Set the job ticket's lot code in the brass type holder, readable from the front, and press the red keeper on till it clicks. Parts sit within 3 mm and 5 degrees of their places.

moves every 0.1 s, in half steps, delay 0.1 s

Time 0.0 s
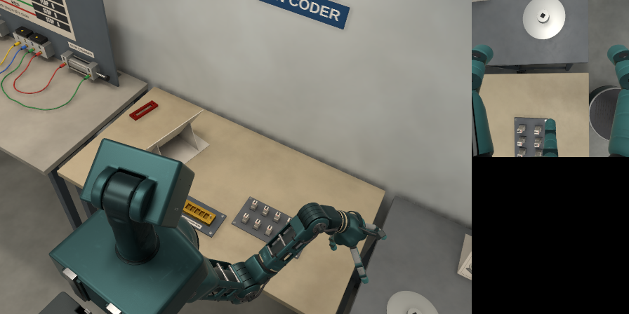C549 R609761386550585483421537451148t500416653i573542653m427542653e522761361

hold
R487502497496494501500t500506500i495497500m505497500
R468502492492486500500t500512500i490494500m510494500
R453504491486478501500i490494500m510494500
R451504492482472502500t500509500i491495500m509495500
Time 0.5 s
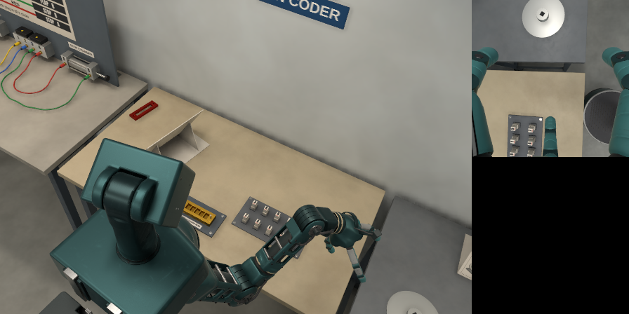C549 R605762385551584483424535445135t500424653i565538653m435538653e520762360

R453504491478470502500t500506500i491495500m509495500
R457504490478468502500t500505500i491495500m509495500
R462506491478468502500t500505500i491495500m509495500
R464504493478468502500t500507500i491495500m509495500
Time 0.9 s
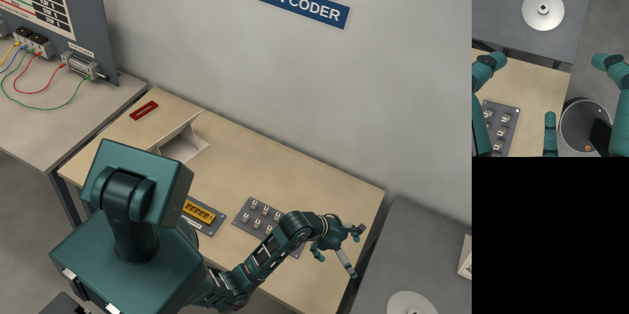C549 R596762383554582482439524425113t500433653i555532653m445532653e514766357

R464504493478470502500t500508500i490495500m510495500
R464504493480470502500t500508500i490494500m510494500
R464504493480468504500t500508500i490494500m510494500
R463504491478468504500t500508500i490494500m510494500
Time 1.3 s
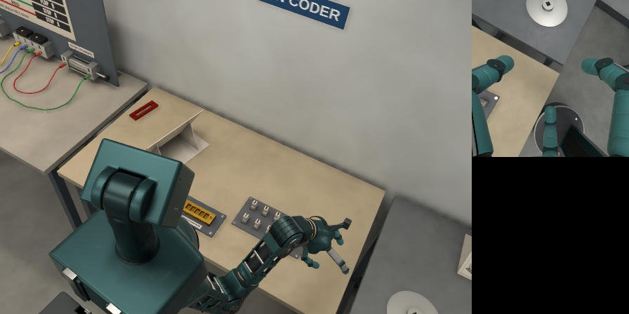C549 R587763381558580483460509409087t500443653i543525653m457525653e509769354

R463504491478468502500t500508500i490494500m510494500
R462504493478468502500t500508500i489494500m511494500
R460504492478468502500t500511500i490494500m510494500
R458504492480470502500t500512500i495497500m505497500
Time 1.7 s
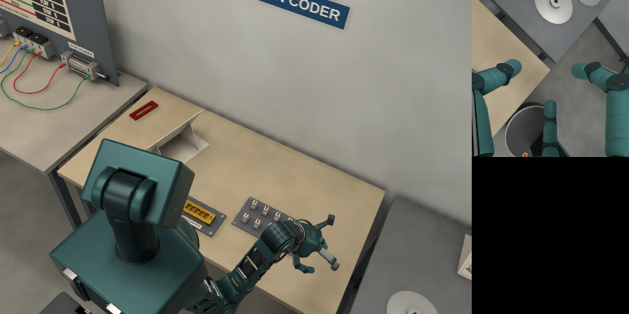C549 R580764380560578484479496402065t500452653i532519653m468519653e507770352

R455506491480470502500t500512500i497498500m503498500
R451506490478470502500t500502499i497498499m503498499
R460504492484476503500t500507498i489494496m511494496
Rt500504500i499500500m501500500
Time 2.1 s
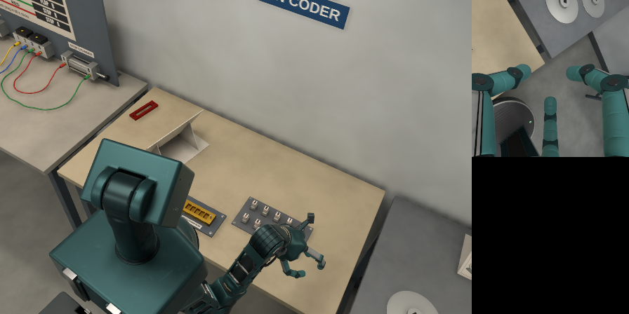C549 R571765378563576486501481402050t500462652i527516652m473516653e503772350

R496500499498498502500
R502500500t500500501i504502502m496502502
Rt500502500i503501500m497501500
Ri501501500m499501500 B500500502
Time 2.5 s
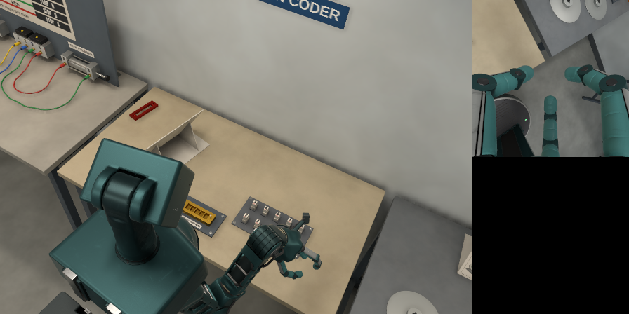C549 R570765378563577486504479402046t500467653i526515653m474515653e502772350

B500500508
B500500516
B500500525
B500500533
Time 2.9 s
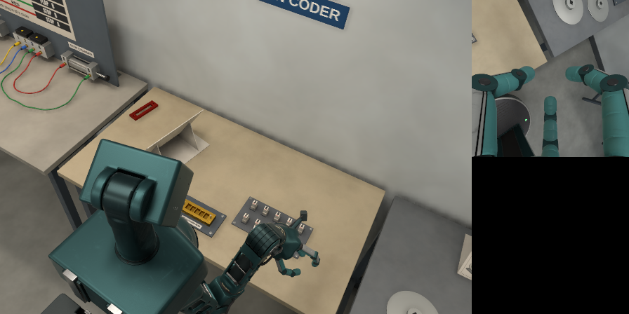C549 R568765380563577488507479402046t500469652i527516652m473516652e502772350

R498500502 B500500541
B500500548
B500500554
B500500560
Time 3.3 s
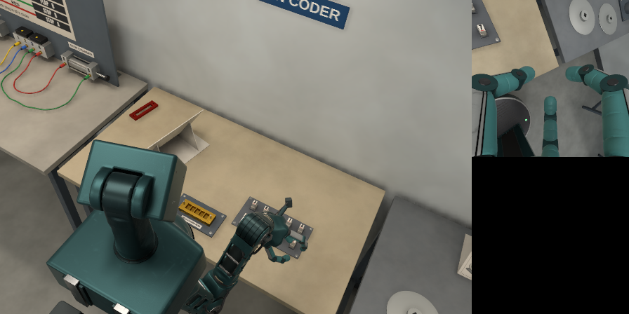C549 R558765394564577497520479404046t500469652i527516652m473516652e497772355

B500500566
B500500572
R498500500 B500500576
B500500580
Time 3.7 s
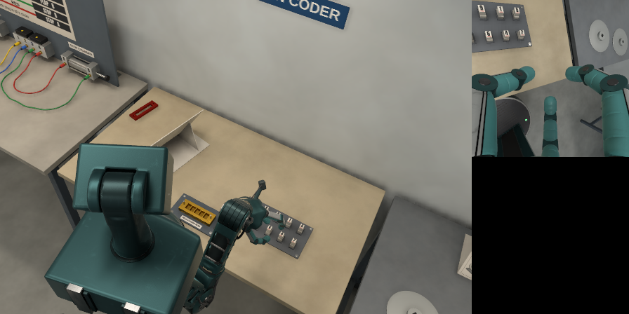C549 R541765411563577510539479410046t500469652i527516652m473516652e489772360

B500500583
B500500586
B500500587
B500500588
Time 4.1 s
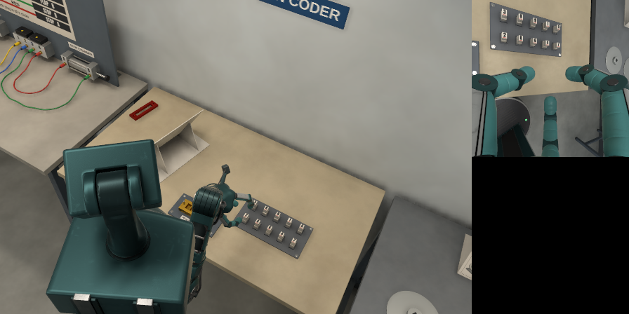C549 R517765426559577525560479423046t500469652i527516652m473516652e479772364

B500500588
B500500587
B500500585
B500500583
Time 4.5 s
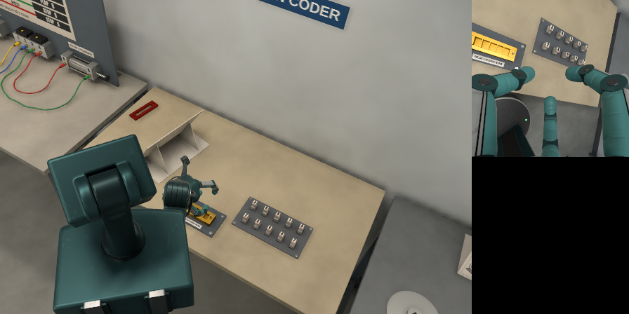C549 R493765434552577537575479437046t500469652i527516652m473516652e470772365

B500500580
B500500575
B500500570
B500500565
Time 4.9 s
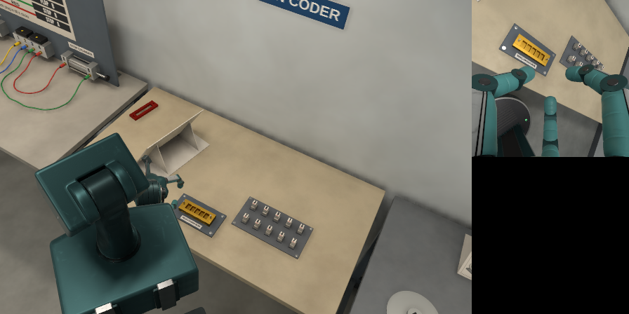C549 R467765436542577548587479456046t500469652i527516652m473516652e460772364

B500500560
B500500553
B500500546
B500500538
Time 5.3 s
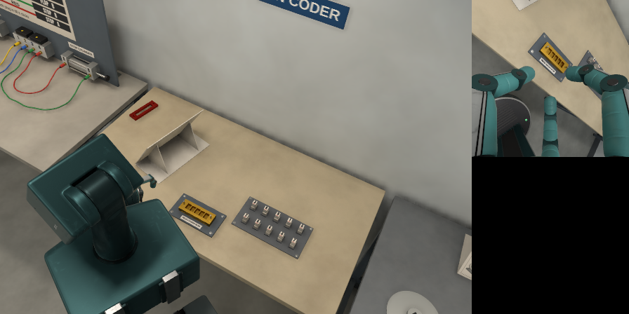C549 R446765434533577555594479473046t500469652i527516652m473516652e451772362

R502500502 B500500531
B500500523
B500500515
R502500500
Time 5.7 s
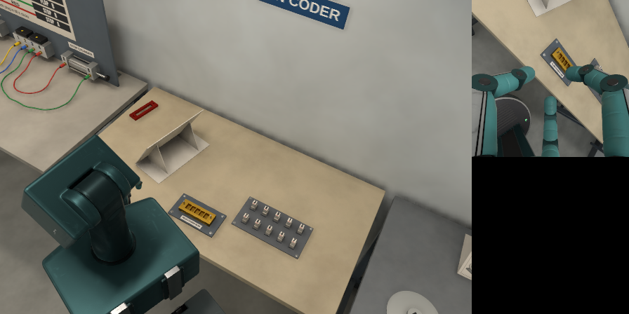C549 R438765432529577557596479479046t500469652i527516652m473516652e449772360

B505500501
B516500500
B529500500
B540500500
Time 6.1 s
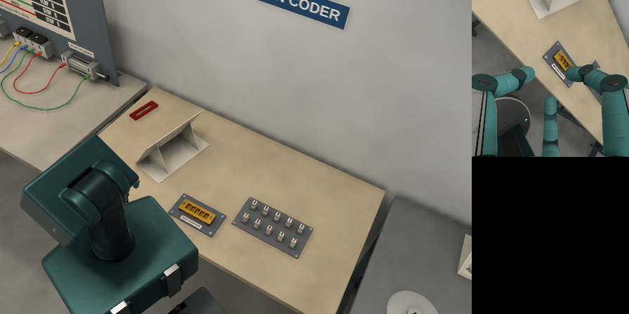C549 R436765434528577558596480480046t500469652i527516652m473516652e447772362

B550500500
B559500500
B565500500
B568500500
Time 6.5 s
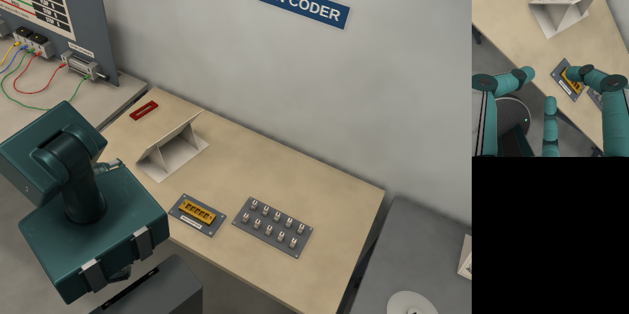C549 R421765452529577557596479480046t500469652i527516652m473516652e434772377

B568500500
B566500500
B562500500
B557500501
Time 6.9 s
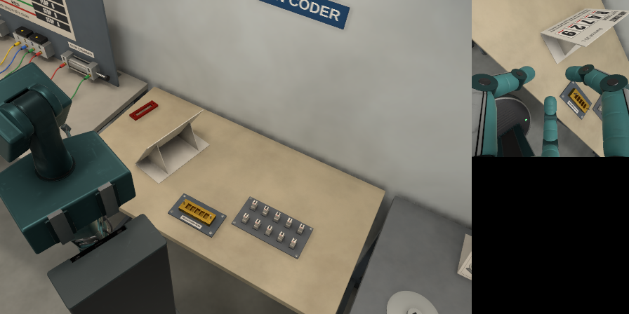C549 R401765475529577557596479480046t500469652i527516652m473516652e412772403

B548500501
B537500500
B525500500
R505496495 B513500500
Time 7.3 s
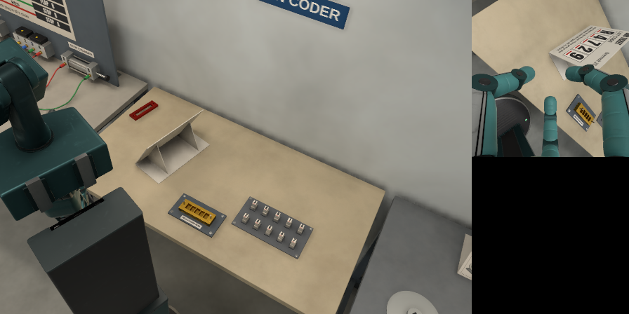C549 R389766488529577557596479480046t500469652i527516652m473516652e401772415

hold
hold
hold
hold
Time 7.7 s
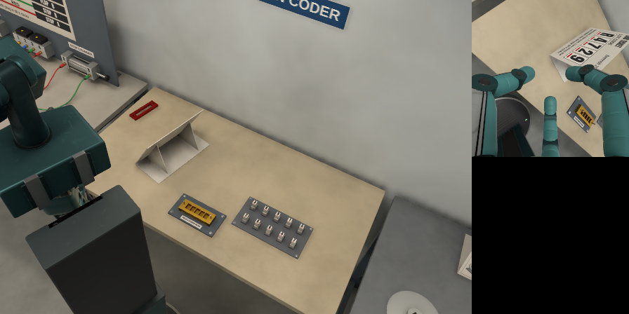C549 R390765488529577557596479480046t500469652i527516652m473516652e400772416

hold
hold
hold
hold
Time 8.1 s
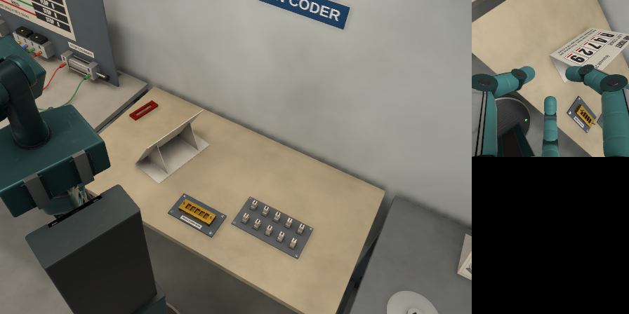C549 R389765488529577557596479480046t500469652i527516652m473516652e400772416

hold
B500500496
B499500485
B498500470
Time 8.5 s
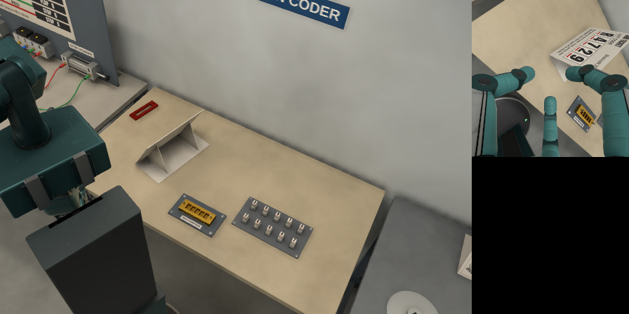C549 R391765489529577557595479479046t500469652i527516652m473516652e401772416

B497500456
R504500499 B497500444
B497500435
R504500499 B496500427
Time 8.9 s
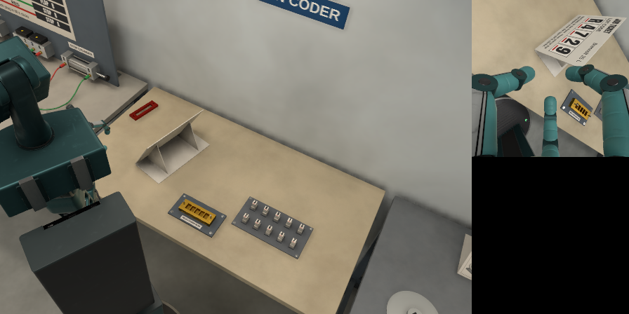C549 R409765491538577552591479464046t500469652i527516652m473516652e408772418

B495500423
B495500421
B496500422
B496500425
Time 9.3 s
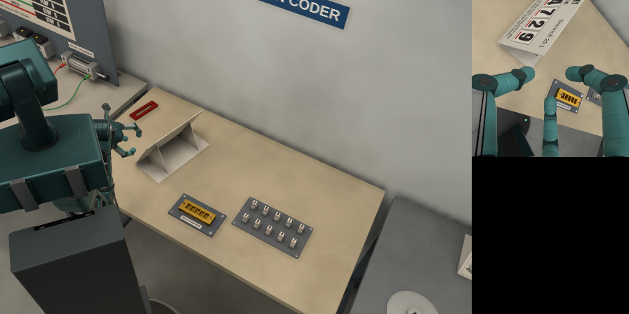C549 R433765489547577544583479447046t500469652i527516652m473516652e416772418

B496500431
R498500502 B496500441
B497500452
B498500464
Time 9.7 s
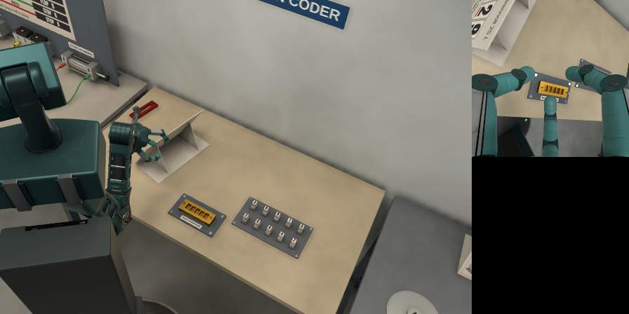C549 R457765483555577533570479432046t500469652i527516652m473516652e427772417

B499500478
R498500500
R496500501
hold
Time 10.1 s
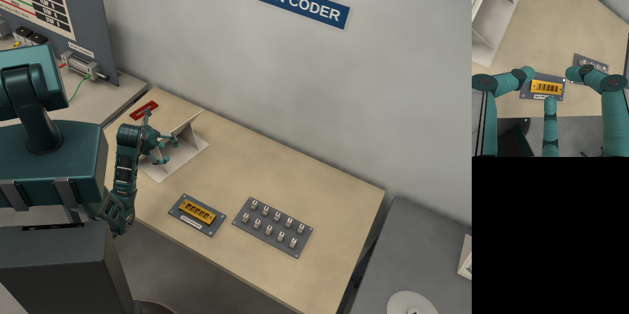C549 R461765481556577531567479429046t500469652i527516652m473516652e429772416

hold
hold
hold
R500502500
